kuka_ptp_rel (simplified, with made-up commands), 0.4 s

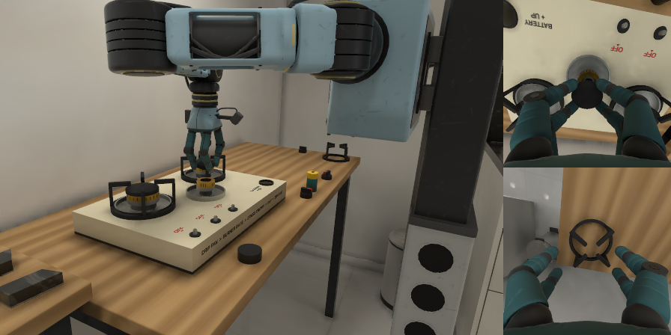R joints 77 108 -93 83 96 -75 -40, 271 -659 115, 0 0 -100, 97 25 0, 78, tips 19 -47 131, 19 47 131, -19 47 131, -19 -47 131. L joints 89 40 -96 116 86 -84 -5, 400 103 137, 0 0 -100, -17 99 0, 23, tips 19 19 130, 19 -20 130, -19 -20 130, -19 20 130. Torso joints 711. Base. Camera -76 765 361, 45 -85 -28, -88 -48 3

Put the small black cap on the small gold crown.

R: PTP_REL {A1 0.00, A2 0.04, A3 0.03, A4 0.09, A5 -0.03, A6 -0.02, A7 0.06}
R: GRIP(78.6)
L: PTP_REL {A1 -0.06, A2 0.08, A3 0.00, A4 -0.06, A5 -0.05, A6 0.04, A7 -0.13}
L: GRIP(7.7)
